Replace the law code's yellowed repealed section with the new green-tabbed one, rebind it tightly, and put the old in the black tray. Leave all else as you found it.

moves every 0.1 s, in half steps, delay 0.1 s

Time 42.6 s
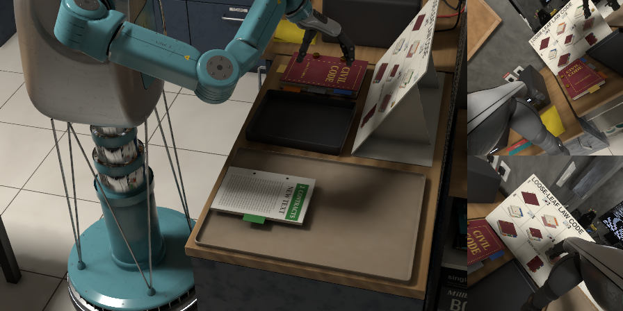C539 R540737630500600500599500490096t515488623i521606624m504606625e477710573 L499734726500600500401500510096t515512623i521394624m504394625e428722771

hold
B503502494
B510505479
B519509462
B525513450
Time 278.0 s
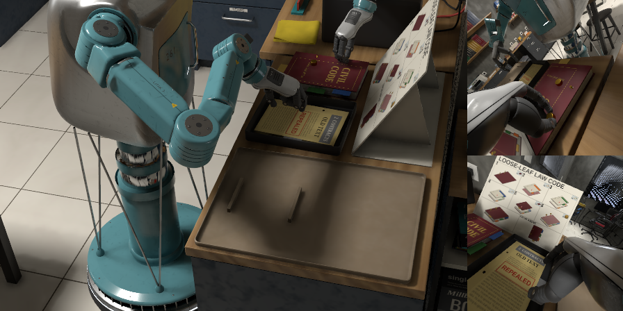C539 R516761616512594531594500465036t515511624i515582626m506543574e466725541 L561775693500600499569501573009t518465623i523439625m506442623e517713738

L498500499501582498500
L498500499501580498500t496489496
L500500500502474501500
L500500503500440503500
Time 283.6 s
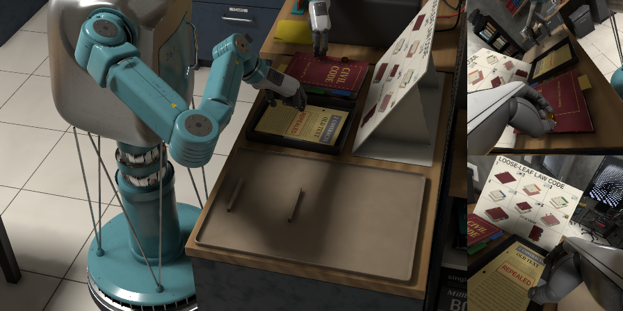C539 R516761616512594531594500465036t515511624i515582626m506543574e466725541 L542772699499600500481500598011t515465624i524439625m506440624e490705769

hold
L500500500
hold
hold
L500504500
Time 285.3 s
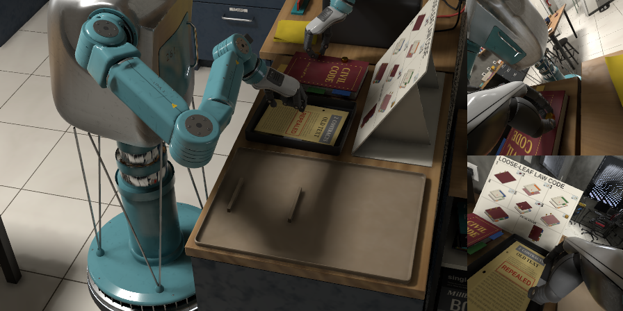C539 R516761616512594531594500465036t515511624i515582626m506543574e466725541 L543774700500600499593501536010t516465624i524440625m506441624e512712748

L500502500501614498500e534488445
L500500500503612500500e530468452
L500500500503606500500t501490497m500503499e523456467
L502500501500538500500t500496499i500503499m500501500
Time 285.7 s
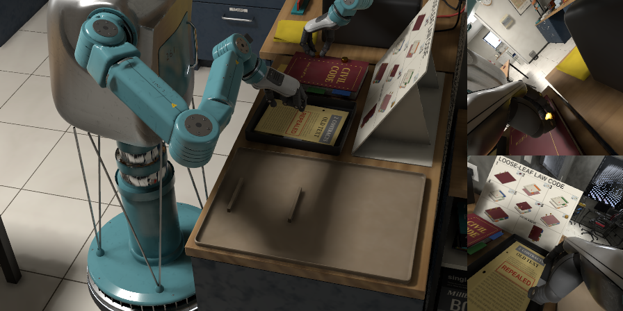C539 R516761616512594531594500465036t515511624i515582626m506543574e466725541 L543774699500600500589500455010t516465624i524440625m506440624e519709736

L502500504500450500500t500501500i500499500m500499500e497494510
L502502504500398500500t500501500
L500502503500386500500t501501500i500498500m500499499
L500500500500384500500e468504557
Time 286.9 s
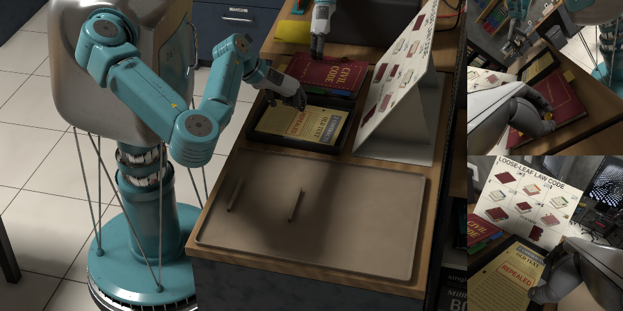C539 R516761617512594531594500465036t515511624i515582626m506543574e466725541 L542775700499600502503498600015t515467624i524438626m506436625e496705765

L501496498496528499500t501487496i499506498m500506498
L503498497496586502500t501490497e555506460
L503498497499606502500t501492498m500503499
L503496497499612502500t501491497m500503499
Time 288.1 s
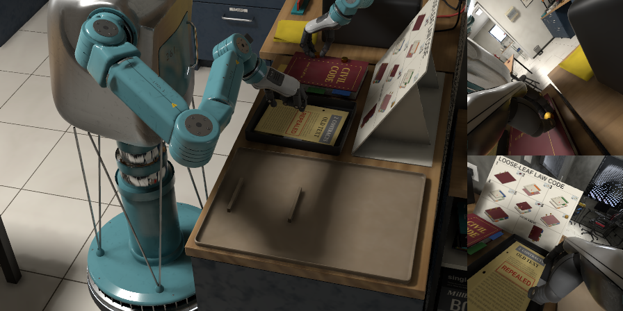C539 R516761616512594531594500465036t515511624i515582626m506543574e466725541 L543775699500600499593500462010t515464624i524440625m507438624e519707737

L502496501503484500500t500499500i500501500m500501500e500496503
L500496503501414498500t500501500i500499500m500499500
L500498503500388500500t500501500i500499500m500499500
L499498502500384500500t501501499m500499499e473502551
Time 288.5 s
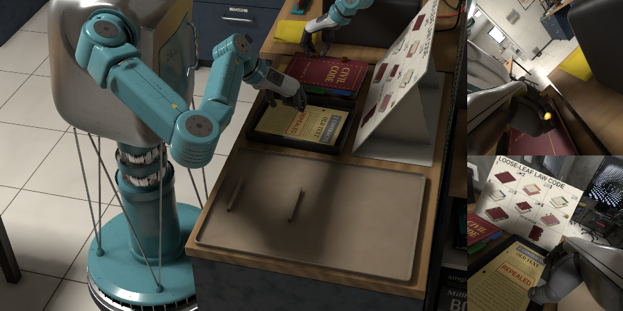C539 R516761616512594531594500465036t515511624i515582626m506543574e466726541 L543774700500600500598500481013t515466624i524439625m507437625e520707736

L500500500500386500500i500499500
L500500500500386500500t501500500
L499500502500386500500
L499498502500386500500m500502500e437486575
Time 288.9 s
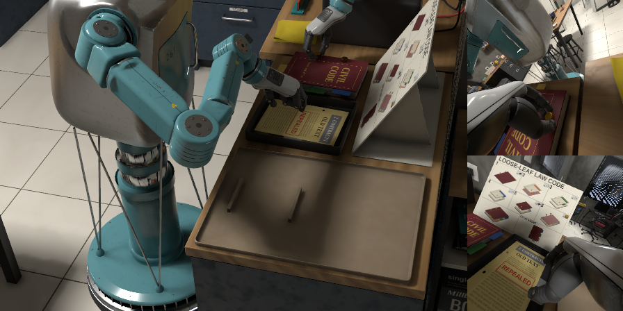C539 R516761616512594531594500465036t515511624i515582626m506543574e466725541 L543775700500600501580500560015t515467624i524437625m507436624e512707749

L499500502498386499500
L500500500498388499500i499504500m500502501
L497500500498392499500t500499500m500503501
L498498499498408499500t500497499i499502499m499500500
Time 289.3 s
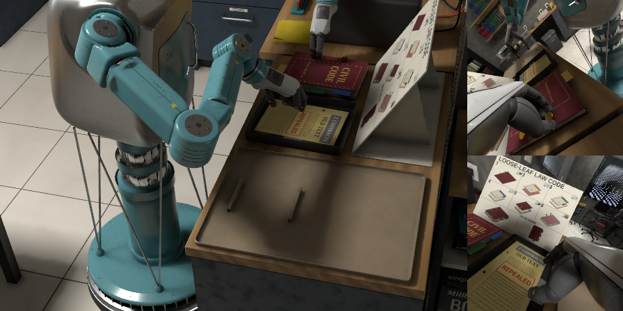C539 R516761616512594531594500465036t515511624i515582626m506543574e466725541 L543775700499600501510499600014t515467624i524438626m507438625e498705764

L498498499497446500500t501491497i499503498m500502498
Lt502486496i499505498m500504498
L501500498498498499500
Li499506498
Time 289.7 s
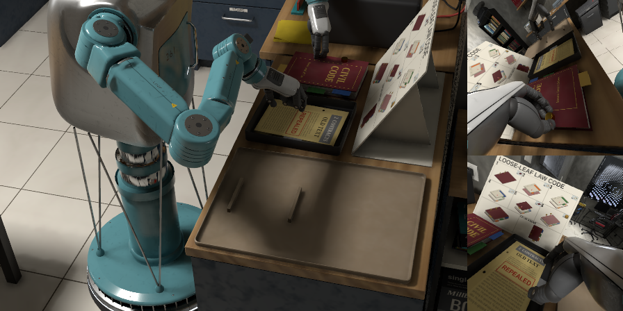C539 R516761616512594531594500465036t515511624i515582626m506543574e466725541 L542775700499600500476500597011t515465624i524439625m507440624e490703770

hold
L501498498500514500500
L501500498500550500500
L501500498500586500500
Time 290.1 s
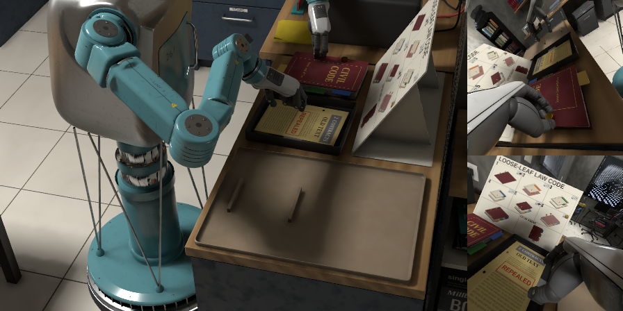C539 R516761616512594531594500465036t515511624i515582626m506543574e466725541 L542774700499600500484500599010t515465624i524439625m507440624e490703769

L501500496500606500500e572510446
L500498497499614502500
L500498497499616502500
L500500497499616502500
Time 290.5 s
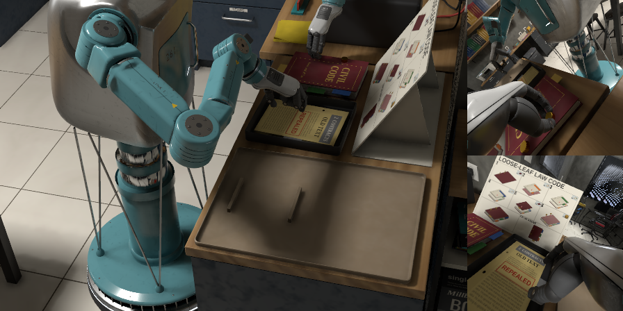C539 R516761616512594531594500465036t515511624i515582626m506543574e466726541 L543774700500600500557500582010t516464624i524438625m506440624e503706759

L498500499500616500500e560502422
L498498499500616500500
L498498499502614501500
L500500500502614501500t500493498i499505499m500501499e531494445
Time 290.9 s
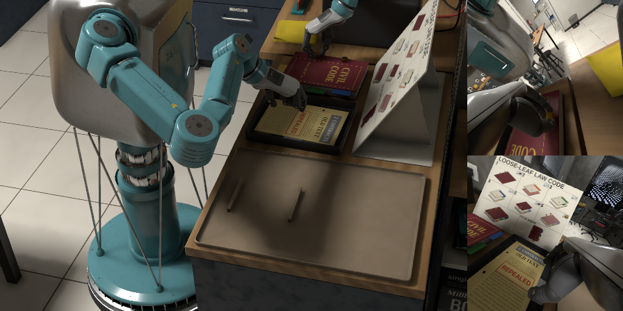C539 R516761616512594531594500465036t515511624i515582626m506543574e466725541 L543774699500600499599500512010t516464624i524438625m506440624e516707743

L500498500500614500500t500492497m500502499
L500498500500598500500t500495498i500504499m500501499
L500500500501520498500t501498500i500501500m500501500
L500500503501436498500t501500500i500499500e493500515
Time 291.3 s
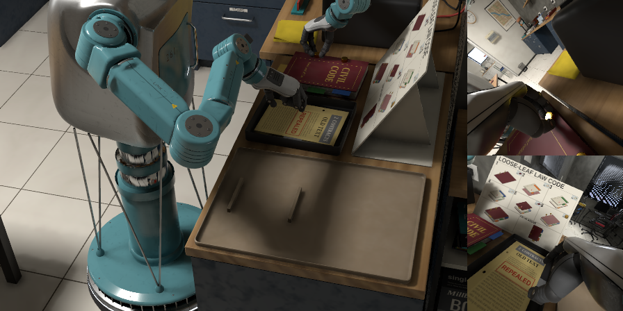C539 R516761616512594531594500465036t515511624i515582626m506543574e466726541 L542774699499600500582500443011t515465624i524438625m506439624e520706734

L500500503500394500500t501501500m500499500
L502500501500384500500t501501500i500498500
L500500500502382501500e468504557
L500500500500382500500
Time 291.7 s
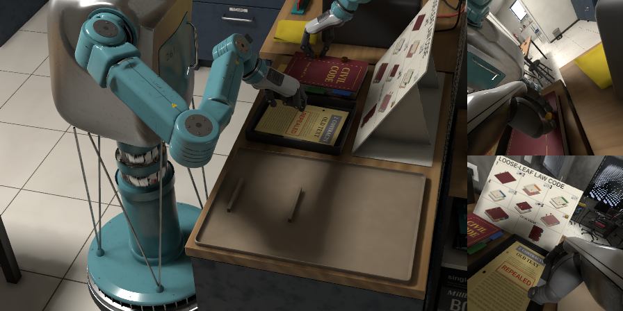C539 R516761616512594531594500465036t515511624i515582626m506543574e466725541 L543775700500600500599500513015t515467624i524437625m506438624e517707740

L499498502500382500500i500501500
L499498502499384502500e437490578
L500498500497384500500
L500500500498384499500t500501500i500503500m500501501
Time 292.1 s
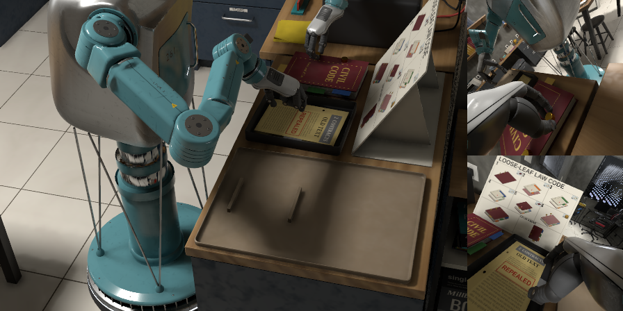C539 R516761616512594531594500465036t515511624i515582626m506543574e466726541 L543775700500600501557499582015t515467624i524437625m506438624e507706755

L499498502497386500500t500498500i500502500m500499501
L498498499497396500500t501492498i499504499m500502499
L501498498497462500500t501486496i499506498m500505498
L501498498497542500500t501486496i499506498
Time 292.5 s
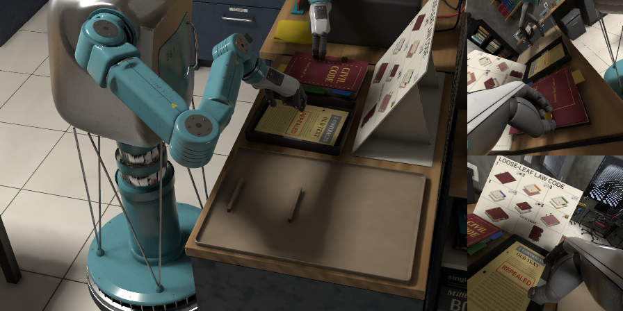C539 R516760617512594531594500465036t515511624i515582626m506543574e466726541 L542775700500600501487499599012t515466624i524439625m506439624e492704768

L503498497499592502500i499507498m499505498e561506455
L503498497499608502500
L503496497497614500500
L501498496499614502500
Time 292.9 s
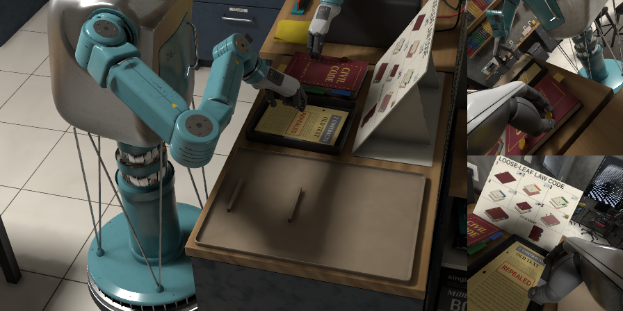C539 R516761616512594531594500465036t515511624i515582626m506543574e466726541 L543775700500600501550499586010t515464624i524439625m506440624e502705761

L501498496499614502500e564506421
L500498497499614502500
L500496497500614500500t500489496m501503499
L500498497502614501500t500490497e536494439
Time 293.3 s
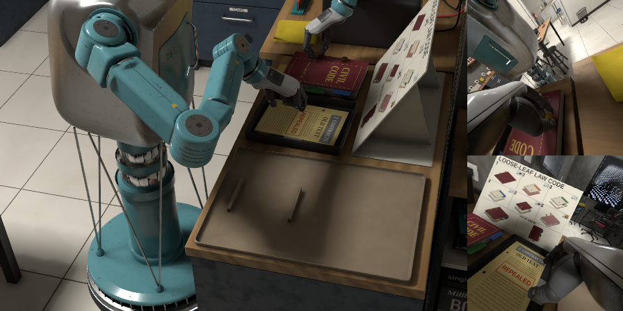C539 R516761616512594531594500465036t515511624i515582626m506543574e466725541 L543775700500600499598500520009t516464624i524439625m505440624e515707745

L500498497502614501500i498506498
L498496499500612500500t500491497m500503499
L500498500500554500500t500496498i499503499m500502499
L502498501503464500500t500500499i501500500m500501500e496498505
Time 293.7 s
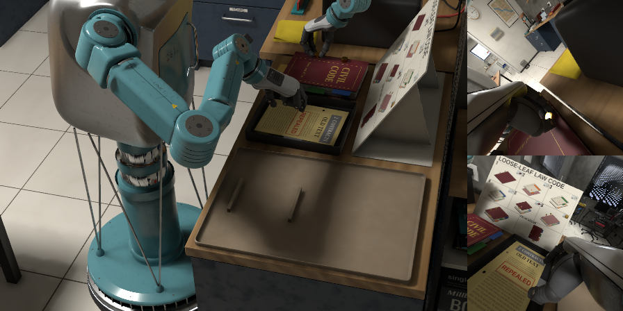C539 R516761616512594531594500465036t515511624i515582626m506543574e466726541 L543775699500600499583500444010t516465624i524439625m506439625e520706735

L502498501503406500500t500501500i501499500m500499500
L500498503500388500500t500501500i500498500m500498500
L499500502500386500500t500502500i500498500e468504557
L500500500500386500500
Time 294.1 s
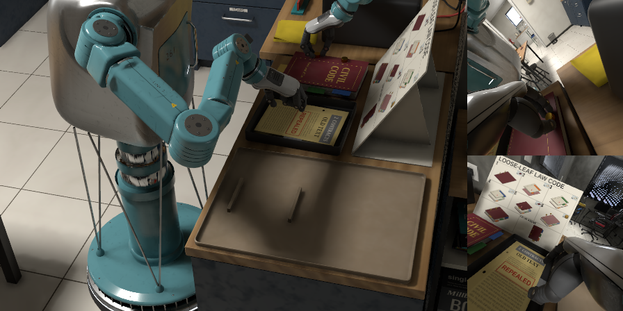C539 R516761616512594531594500465036t515511624i515582626m506543574e466725541 L543774700500600500600500506014t515467624i524437626m506437625e518707739

L500500500500384500500
L499500502500384500500t500502501e439490579
L499500502498384499500i499500500
L499498502498386499500i499502500
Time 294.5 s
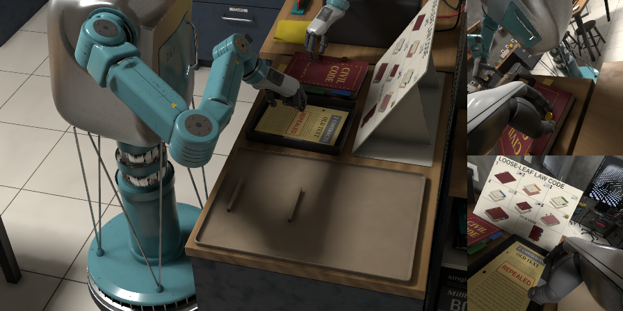C539 R516761616512594531594500465036t515511624i515582626m506543574e466725541 L543774700500600501563499578017t515469624i525436626m506437625e508707754

L497500500499388502500t500499500
L498500499498392499500t500494499i500503499m500502500
L498498499498432499500t500497500i500503500m500504501
L500498500497514500500t500495499i500503500m500501500
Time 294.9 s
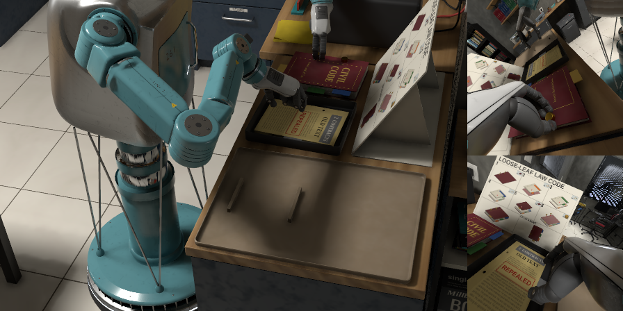C539 R516761616512594531594500465036t515511624i515582626m506543574e466725541 L542775700500600501490499600014t515467624i524438625m506438625e494704767

L501500498497578500500t502491497i499505498m500502498e551504464
L501500498497604500500t502488496i499507497m500503497
L501498498499612502500
L503498497499614502500t500489496m500503499
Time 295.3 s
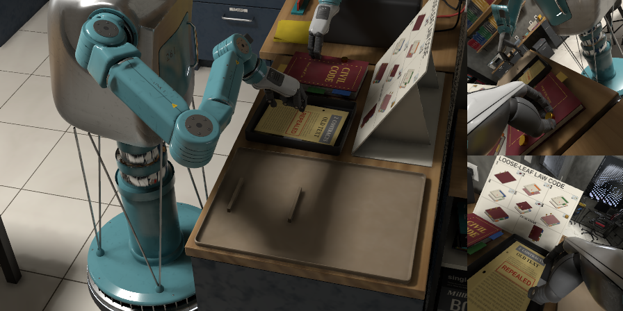C539 R516761616512594531594500465036t515511624i515582626m506543574e466726541 L543775700500600500543500590010t516465624i524439625m506440624e500705762

L501498496500614500500i498507498
L500498497500614500500t500489496i498508498m500504499e557502423
L500498497500614500500
L500498497500614500500
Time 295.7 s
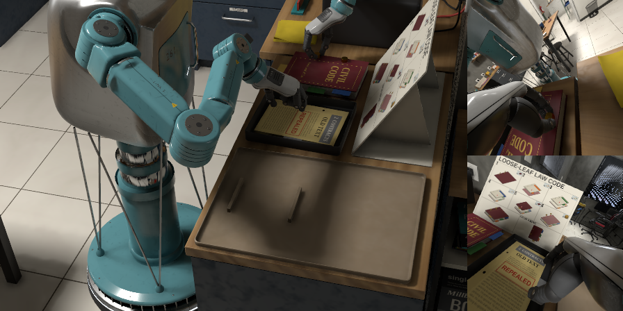C539 R517761616512594531594500465036t515511624i515582626m506543574e466725541 L543775700500600499596501528010t516465624i524439625m506440624e514708746

L501498498503614500500e529492446
L501498498501614498500
L500496500501600498500
L500496500500558500500
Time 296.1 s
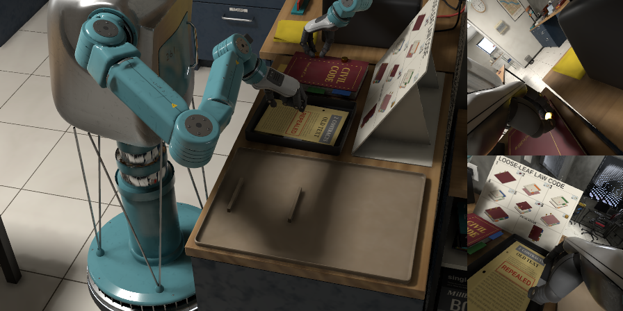C539 R516761616512594531594500465036t515511624i515582626m506543574e466725541 L543775699500600499586500449010t516464623i524439626m507440624e520707735

hold
hold
L500498500501500498500
hold
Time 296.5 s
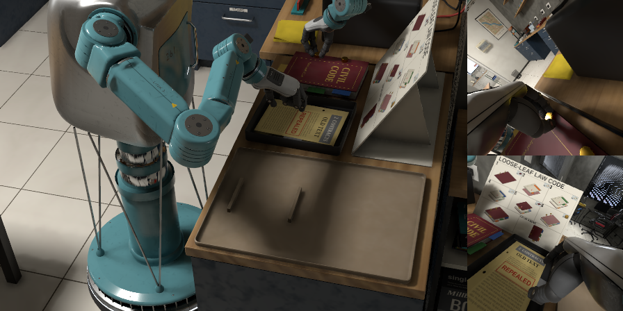C539 R516761616512594531594500465036t515511624i515582626m506543574e466725541 L543775699499600499576500435010t515465623i524440626m507440625e520706734

L500498500500486500500t500493498i499505498m500503499
L500498500500444500500t500498500i500501500m500501500e496498507
L502498501500406500500t500501500i500499500m500499500
L502498501500390500500t501501500i500498500m500498500
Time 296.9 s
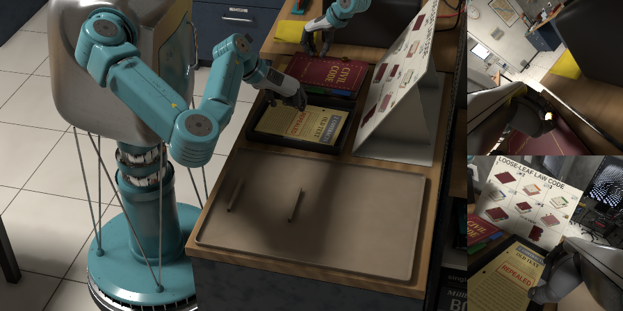C539 R516761616512594531594500465036t515511624i515582626m506543574e466725541 L543774699500600500591500458012t515466624i524439626m507439625e520706735

L499500502502388501500t501502500
L499500502502388501500e465500560
L499500502500386500500
L499500502500386500500
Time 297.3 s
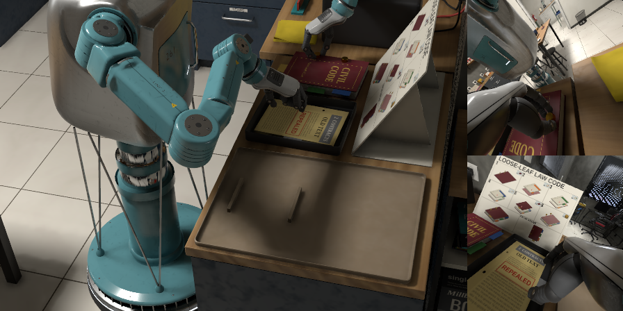C539 R516761616512594531594500465036t515511624i515582626m506543574e466725541 L543774700500600501592500539015t515468624i524437626m507437625e515708744

L497500503500388500500m500501500e434492578
L497500503500388500500
L499500502500388497500t500498501i500503500m500503501
L497500500500392497500t500498500i500502500m500501500
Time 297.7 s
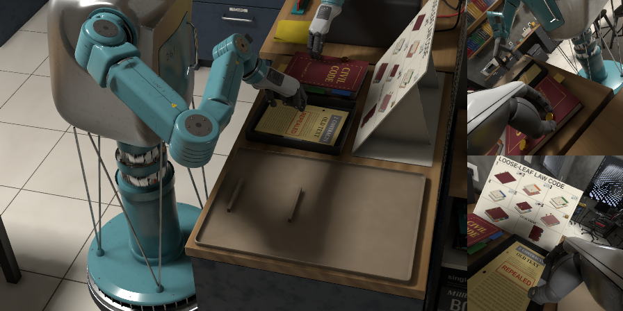C539 R516761616512594531594500465036t515511624i515582626m506543574e466725541 L543774700499600501533499595015t515468624i524437626m507438625e502706760

L497500500498410499500t500493498i499505499m500503499
L498500499498482499500t501488496i499506498m499504498
L498502499498560499500t502487496i499507498m499505498e538502474
L501502498499600502500t502487496i499508497m500506497
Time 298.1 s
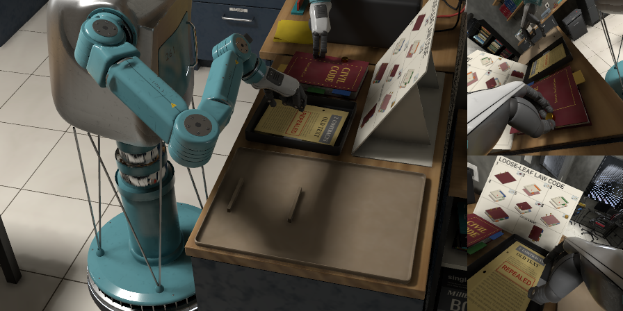C539 R516760616512594531594500465036t515511624i515582626m506543574e466725541 L542774700500600501497499600011t515465624i524439625m506440625e492704768

L501500498499612502500m500505498
L500500497500616500500
L498500499500616500500e570508423
L498500499500616500500i498507498
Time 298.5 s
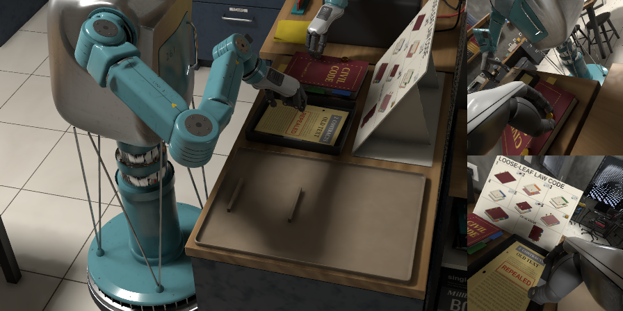C539 R516761616512594531594500465036t515511624i515582626m506543574e466725541 L543774700500600500570500571009t515465624i524440625m506441624e506707756

L500500497500616500500
L500500500502616501500e541498433
L500500500502616501500
L500500500501614498500e526488454
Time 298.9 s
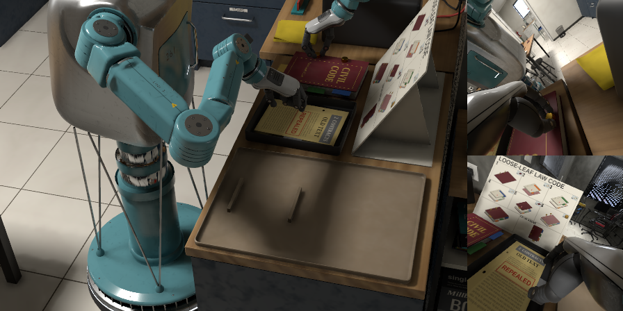C539 R516761616512594531594500465036t515511624i515582626m506543574e466725541 L543774700500600499600500495010t516465624i524440625m506441624e517707741

L500500500500608500500t500490497i499506498m500503499
L500498500502538501500t500496499i500502499m500501499
L500500500503450500500t500501500i500499500m500500499
L500500503501400498500t500501500i500499500m500499500
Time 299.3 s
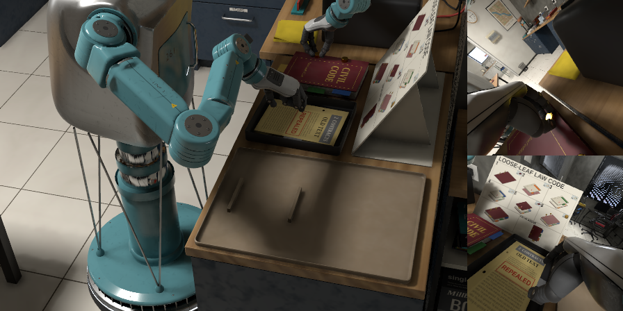C539 R516761616512594531594500465036t515511624i515582626m506543574e466725541 L543774699499600500587501452011t515465624i524439625m506440625e520706734

L500500503500388500500t501502500i500498500m500499500e478504544
L500500500500386500500m500499500
L500500500500384500500t501501500m500499500
L499500502500386500500e449492572
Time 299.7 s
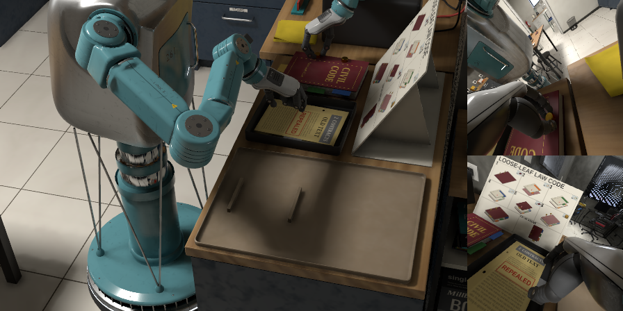C539 R516761616512594531594500465036t515511624i515582626m506543574e466726541 L543774700500600501595500530015t516468624i524437625m506439625e516708743

L499498502500386500500t500501500
L499498502498386499500m500499500
L499500502498386499500t499499500i500501500m501500500
L497500500500390500500i499501500
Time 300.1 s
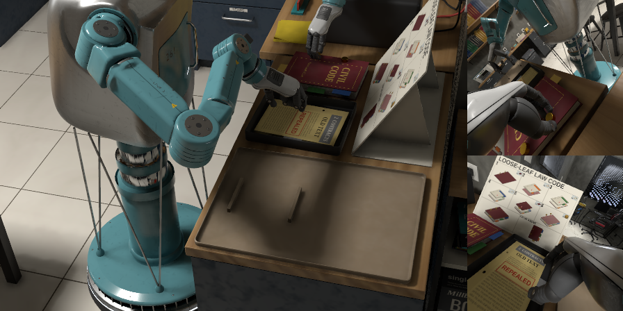C539 R516761616512594531594500465036t515511624i515582626m506543574e466725541 L543774700500600501541499591016t516469624i524437625m506438625e504706759

L498500499500394500500t500494499i499503500m500502500
L498500499498448499500t500499500i500501500m500500501
L498498499496530499500t501496499i500503499m500501500
L501500498497586500500t501491497i499505498m500504498e553506461
